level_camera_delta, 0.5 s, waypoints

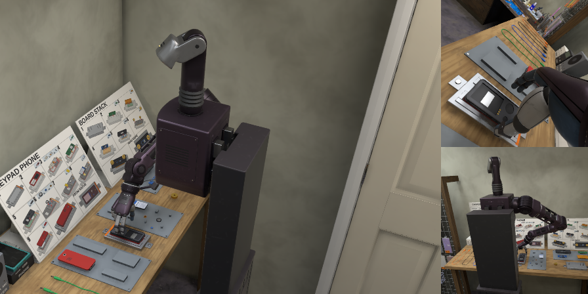R -219 1167 1318, 0 100 0, -34 0 -94, 67, tips 13 -1 104, 20 77 105, 5 79 105, -8 34 55, -18 33 49. Base. Camera 2077, 5 53 85, 100 -9 0

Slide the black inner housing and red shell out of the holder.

R506519498500500501491t500505500i500497500m500496500r500500501l500500499
